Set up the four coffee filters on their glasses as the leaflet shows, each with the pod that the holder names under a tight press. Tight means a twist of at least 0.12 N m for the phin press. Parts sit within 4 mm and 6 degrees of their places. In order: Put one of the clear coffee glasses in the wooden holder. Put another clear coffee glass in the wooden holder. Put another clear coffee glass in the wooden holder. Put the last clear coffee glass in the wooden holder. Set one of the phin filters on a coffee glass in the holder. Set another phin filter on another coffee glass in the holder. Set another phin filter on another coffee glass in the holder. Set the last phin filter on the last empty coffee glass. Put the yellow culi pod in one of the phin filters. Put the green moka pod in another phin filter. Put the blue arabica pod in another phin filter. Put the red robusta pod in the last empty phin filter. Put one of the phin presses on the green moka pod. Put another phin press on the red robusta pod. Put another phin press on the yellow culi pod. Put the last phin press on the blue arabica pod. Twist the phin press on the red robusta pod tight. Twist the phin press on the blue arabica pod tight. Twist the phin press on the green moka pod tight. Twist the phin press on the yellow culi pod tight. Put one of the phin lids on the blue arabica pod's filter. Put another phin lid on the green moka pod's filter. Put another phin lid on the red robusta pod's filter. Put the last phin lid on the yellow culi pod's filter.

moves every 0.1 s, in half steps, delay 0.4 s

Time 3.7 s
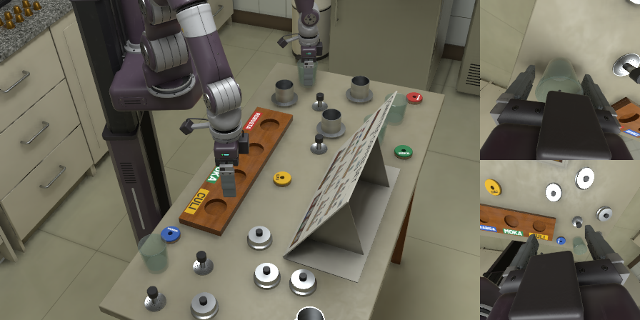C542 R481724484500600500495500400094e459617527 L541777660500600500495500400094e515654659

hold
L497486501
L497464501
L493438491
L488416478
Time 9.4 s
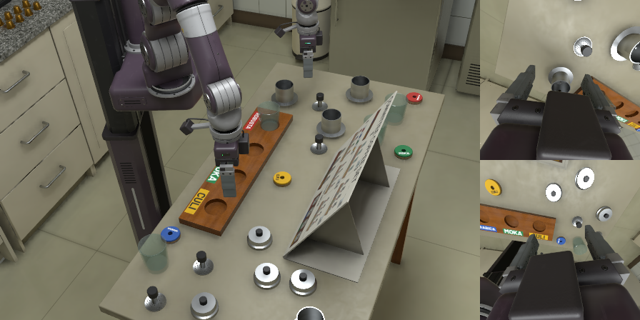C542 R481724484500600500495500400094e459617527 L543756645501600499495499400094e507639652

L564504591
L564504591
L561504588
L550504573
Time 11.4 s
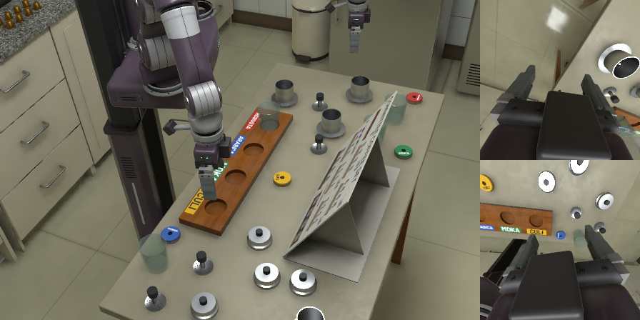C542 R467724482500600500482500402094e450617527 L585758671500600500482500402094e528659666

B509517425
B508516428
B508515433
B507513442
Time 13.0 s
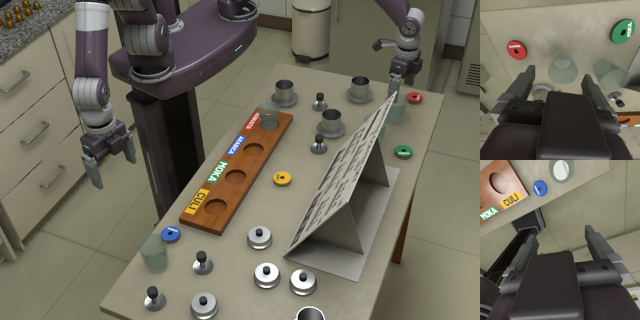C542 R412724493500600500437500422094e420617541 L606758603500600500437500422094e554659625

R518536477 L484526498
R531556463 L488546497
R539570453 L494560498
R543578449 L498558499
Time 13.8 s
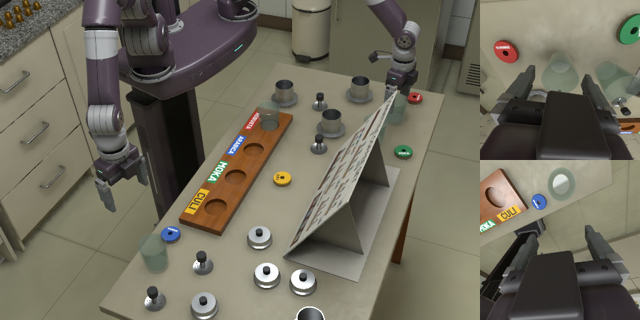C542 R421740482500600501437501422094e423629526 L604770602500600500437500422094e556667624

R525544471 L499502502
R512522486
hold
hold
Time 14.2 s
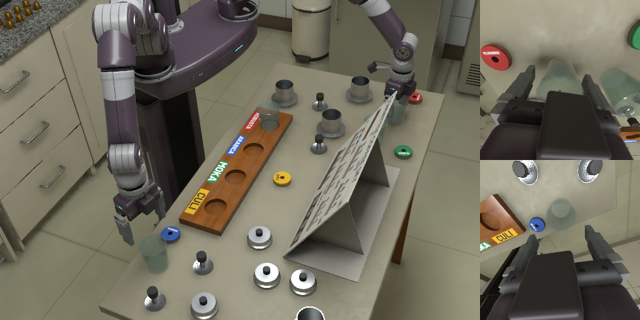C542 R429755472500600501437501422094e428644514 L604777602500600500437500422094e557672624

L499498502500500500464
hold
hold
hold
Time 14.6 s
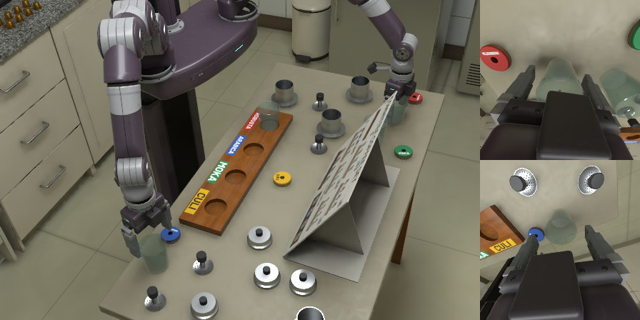C542 R431759470500600500437500422094e429647513 L604777603500600500437500422094e557672624

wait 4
L499496502
L497476501
L497450501
R499498502 L491422501
L482404497
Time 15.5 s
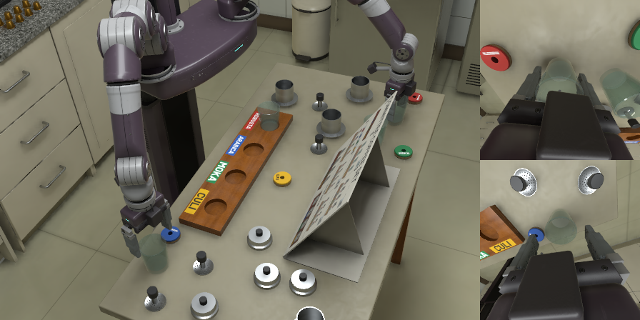C542 R431758470500600500438500422094e429647513 L604777603500600500437500422071e557672623

L465400490
L446410484
L428432476
L413454470
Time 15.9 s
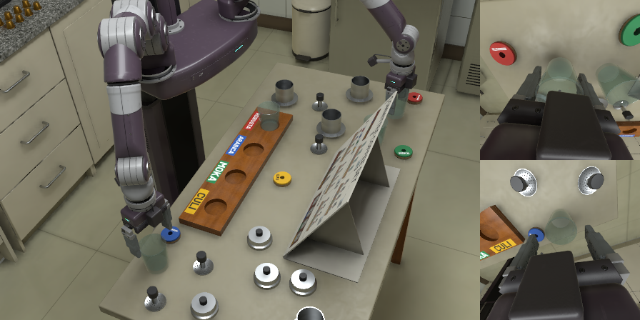C542 R431759470500600500437500422094e429647513 L603765602501600500437500422071e553659624

L403480468
L398498469
L399508467
L399512467
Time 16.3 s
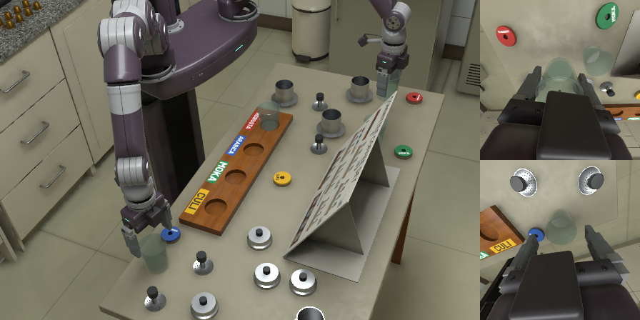C542 R431759470500600500437500422094e429647513 L591748598501600500437501422071e543642622

L399514467
L398514469
L398514469
L399514467
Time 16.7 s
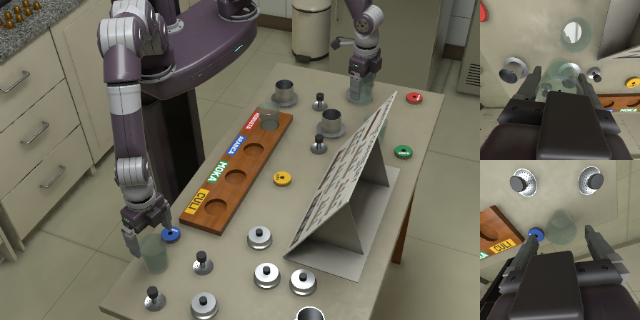C542 R431759469500600500437500422094e429647513 L570748590501600500437501422071e532636617

L399514467
L401514467
L401514467
L399514467
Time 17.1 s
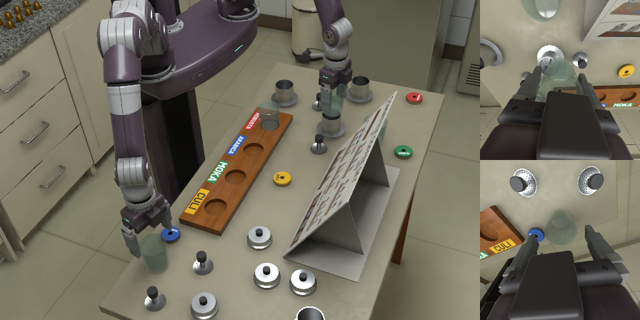C542 R431759469500600500437500422094e429647513 L548752583501600500437501422071e522635610

L399518467
L401520467
L405526467
L411534469
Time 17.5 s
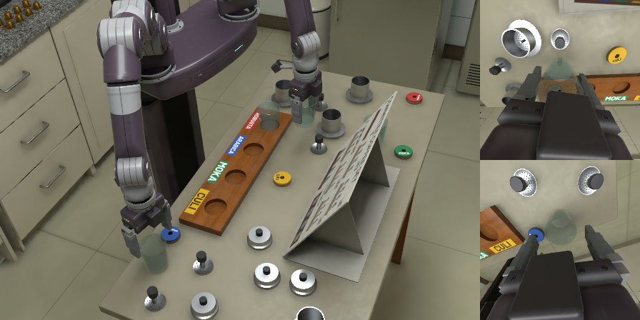C542 R431759469500600500437500422094e429647513 L527755575501600500437501422071e510635603

L433540479
L459538489
L482524497500500500500
hold
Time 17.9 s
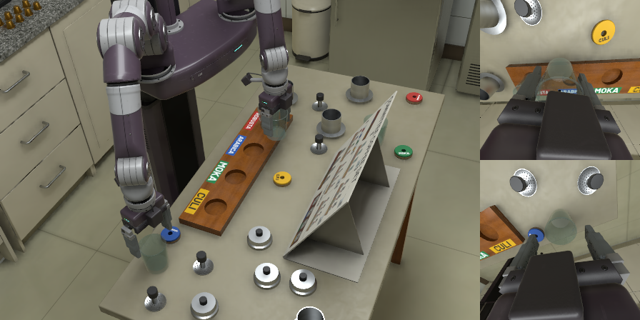C542 R431759469500600500437500422094e429647513 L506760568501600500437501422071e498640595

hold
hold
hold
hold
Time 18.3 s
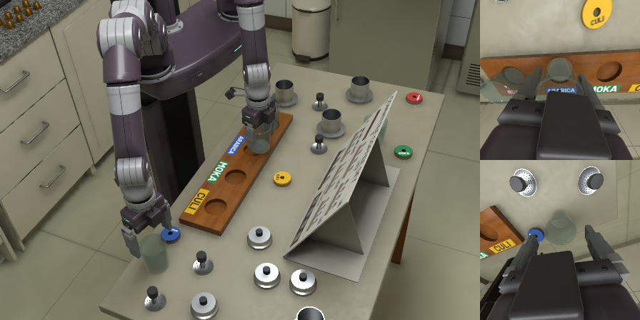C542 R431759469500600500437500422094e429646513 L498767565501600500437501422071e494645592

hold
R500496504
R500494504
hold
R498496504
hold
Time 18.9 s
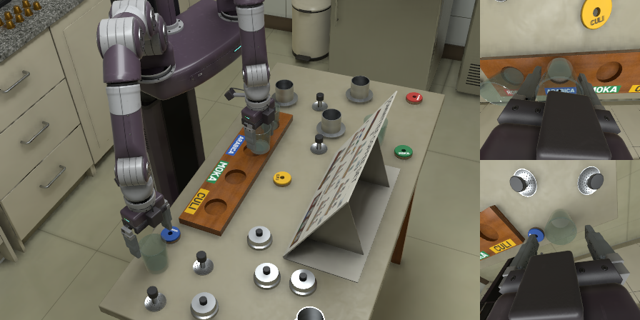C542 R431759469500600500437500422094e429646513 L498767565500600500437501422071e494645592

hold
R497520503 L485502511
R495544502 L473506519
R497560503 L475512518
R499564502 L484516513
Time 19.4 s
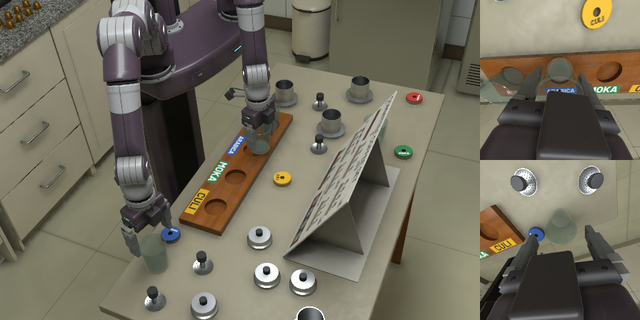C542 R431758470500600500438500422094e429646513 L498767565500600500437501422071e494645592

R500554504 L492520508
R500538504 L498518506
R500518504 L498516504
R499504502 L499514502
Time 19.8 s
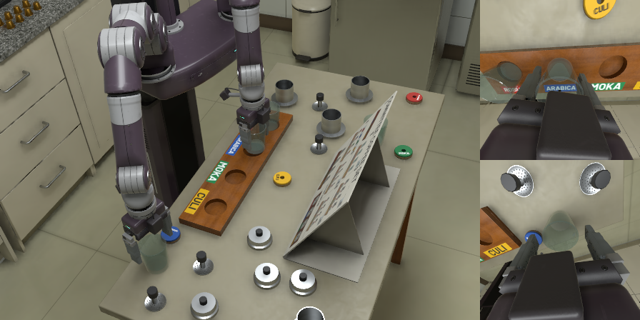C542 R430768470500600500438500422094e429655509 L494770568501600500437501422071e491646591

L498508504
hold
hold
R501498503500500500464
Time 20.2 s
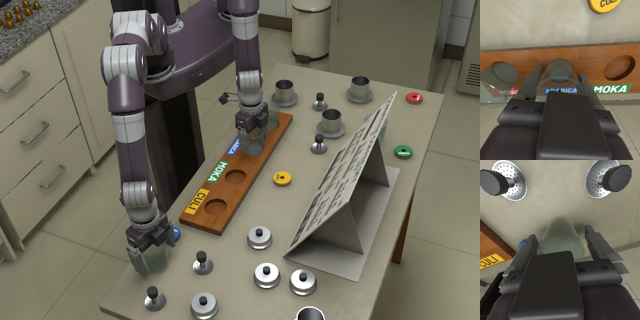C542 R430776470500600500438500422094e429660507 L493774568500600500437500422071e491650589

hold
hold
R498496504
L501500503500500500517
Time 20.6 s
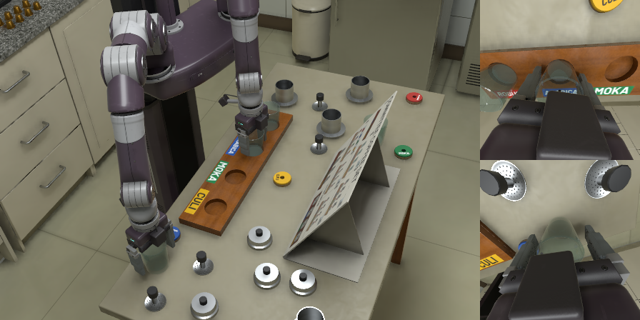C542 R430776470500600500437500422094e429660507 L493775568500600500437500422071e491650589

hold
hold
hold
hold
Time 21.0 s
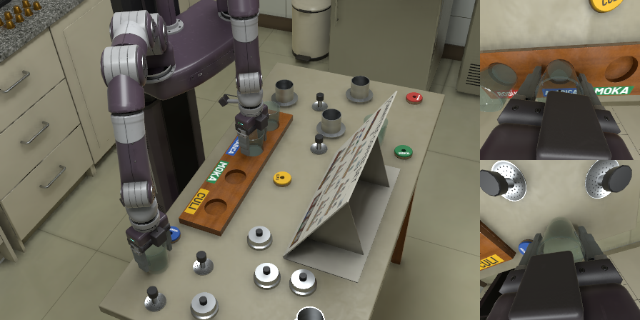C542 R430776470500600500438500422070e429660507 L493775568500600500437500422071e491650589

hold
R501492503 L499494502
R503476503 L499476502
R507458509 L498454504
R525448528 L500428504
R547446550 L510412508500500500506
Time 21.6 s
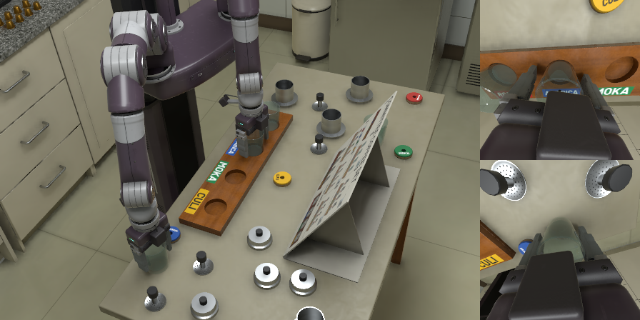C542 R430776470500600500438500422070e429660508 L493775568500600500437501422088e491650589

R563458563 L539428521
R570474570 L572456536
R574486572 L588480543
R574492572 L594494545
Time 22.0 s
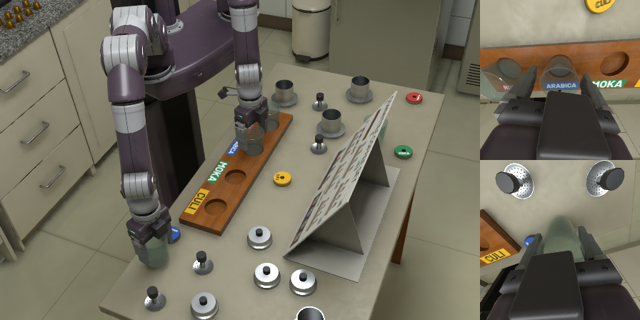C542 R434768473500600500437500422070e433650512 L493763568501600500437500422088e491638596

R573498574 L595502544500500500500
R573500574 L595504542
R571502573 L599506537
R569504570 L602506531
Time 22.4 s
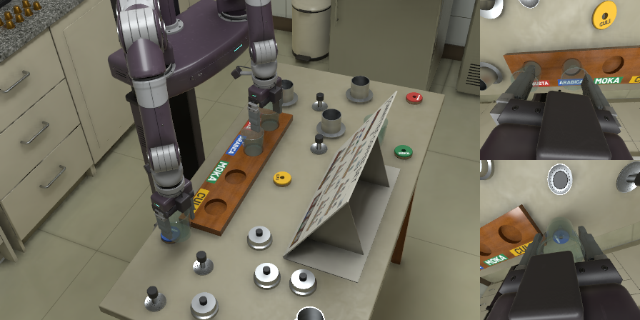C542 R449763487500600500437499422070e444643519 L509755575500600500437500422094e502633603

R555512555 L604506521
R536516539 L603506513
R518512520 L603506502
L604506494
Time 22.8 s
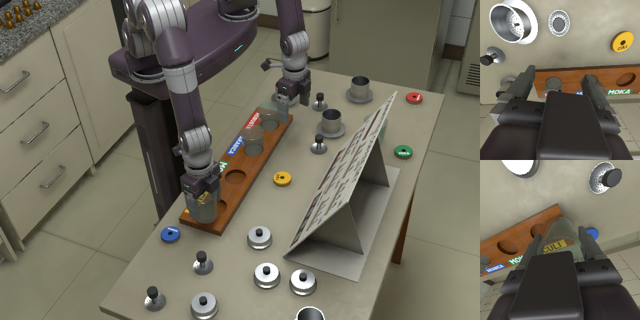C542 R465763502500600500437499422070e456641526 L530756582499600499437499422094e517635608

L605506487
L604506485
L605506483
L600506483498500499500
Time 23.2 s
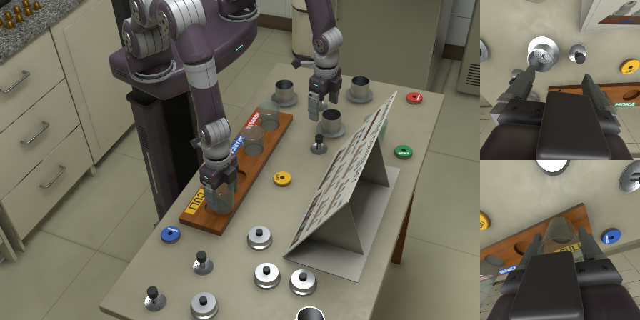C542 R472766508500600500438500422070e460643527 L552757584499600500437499422094e529640610

L582506486
L558504490
L532500496
hold
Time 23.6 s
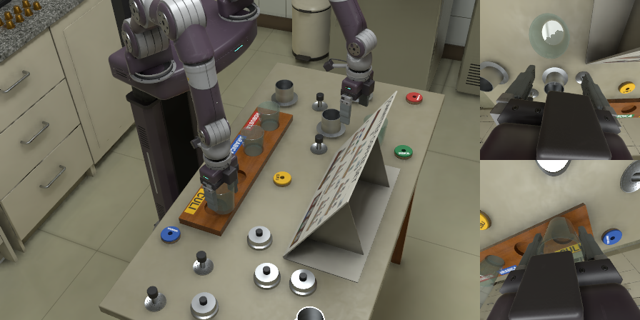C542 R472766508500600500437500422070e460643527 L574758580499600500437500422094e539650610

hold
hold
hold
hold
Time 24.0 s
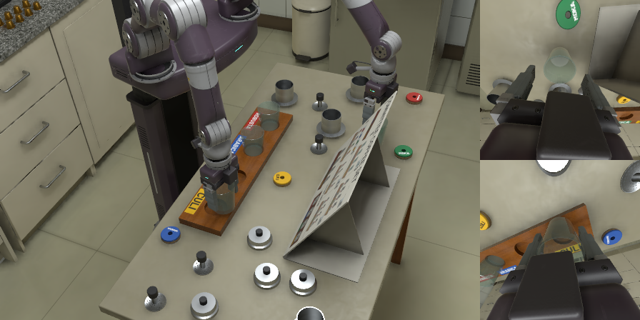C542 R472766508500600500437500422070e460643527 L584759577499600500437499422094e543655610

hold
R484500513 L498522499
R467504521 L498544499
R467512521 L497560501
R479518515 L499564502
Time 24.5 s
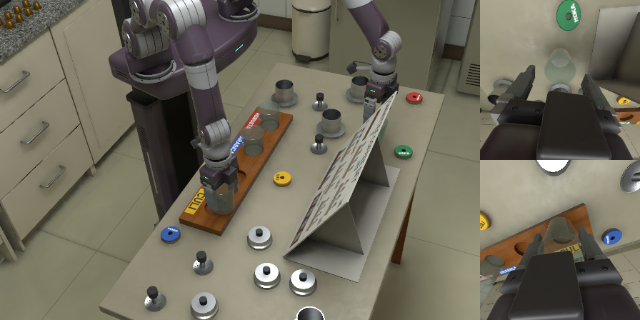C542 R472766508500600500437500422070e460643527 L584759577500600500437499422094e543655610

R490520509 L499556502
R496518505 L499540502
R497516503 L499520502
R497514501
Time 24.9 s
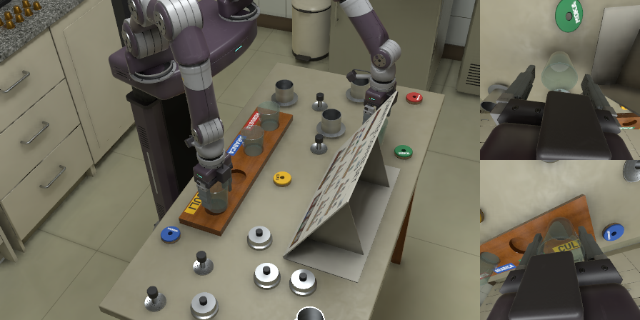C542 R467769512500600500438500422070e458644526 L584769577499600500437499422094e545665608

R499508502
hold
R499498502
L499498502500500500464
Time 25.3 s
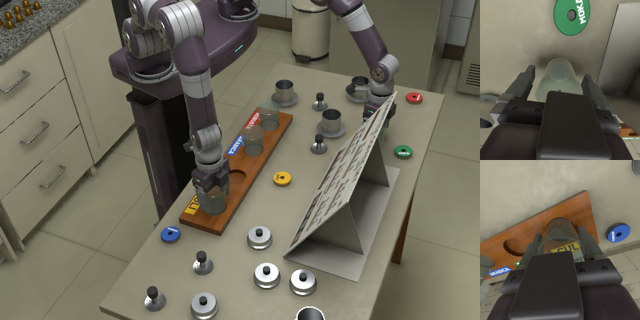C542 R466773512500600500437500422070e459648524 L584777577499600500437499422094e546669608

hold
hold
hold
R499498502500500500518
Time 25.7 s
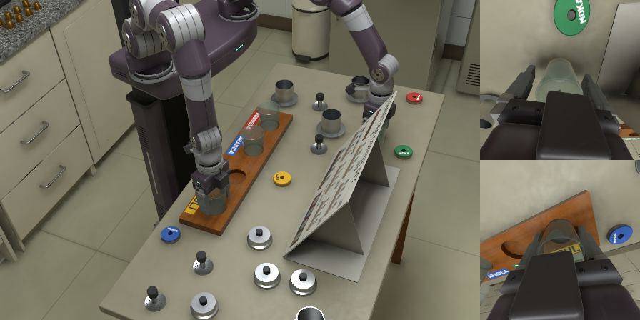C542 R466774512500600500438500422070e459648524 L584777577500600500437499422092e546669608

hold
hold
hold
hold
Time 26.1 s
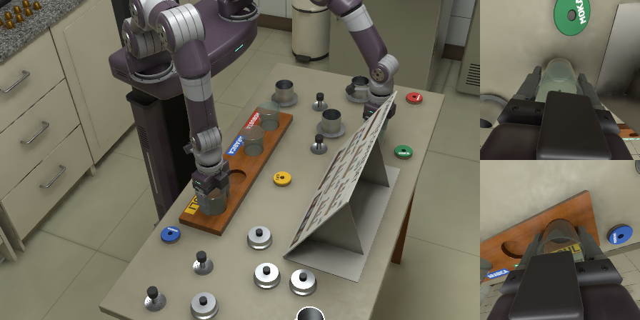C542 R466774512500600500437500422071e459648524 L584777577500600500437500422071e546669608

hold
R499496502 L499494502
R499480502 L499474502
R499458502 L497448501
R497432503 L492420503
R492418503 L486400503
R468430508 L470396498
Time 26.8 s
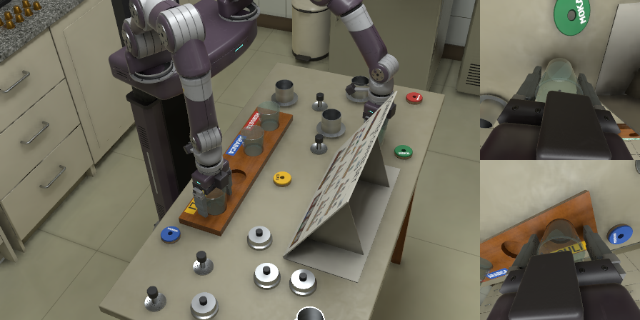C542 R466774512500600500437500422088e459647525 L584776577499600500437499422071e545668608

R440454514500502500496 L448406494
R418482516 L424428490
R408504518 L405450489
R407520520e450508470 L394476489e468472498
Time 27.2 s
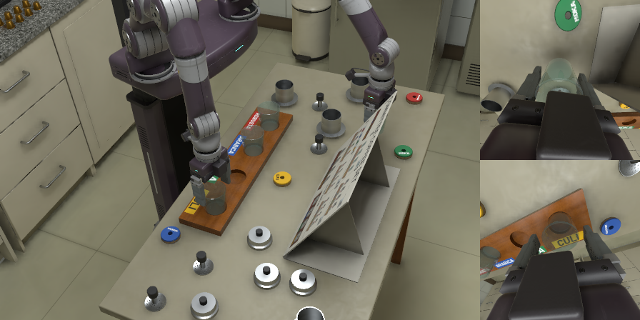C542 R465759512500600500437500422088e453634531 L582759577500600499437499422071e541652610

R416526519e472508478 L391494487e446466484
R437528515 L390502484e446472478
R459528511 L391506481
R479516504 L393508475
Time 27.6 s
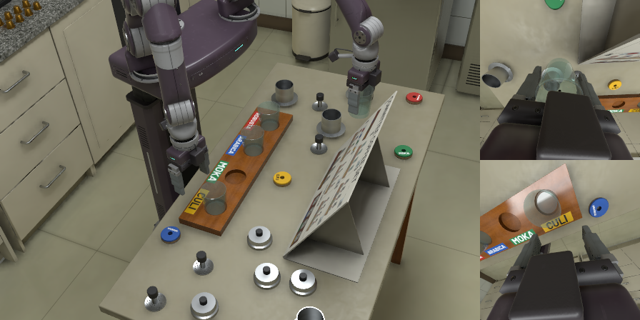C542 R448757516501600500437500422084e441632530 L566745575500600499437500422071e529638610

L396508470
R499498502 L398508464
L398508458
L402508449
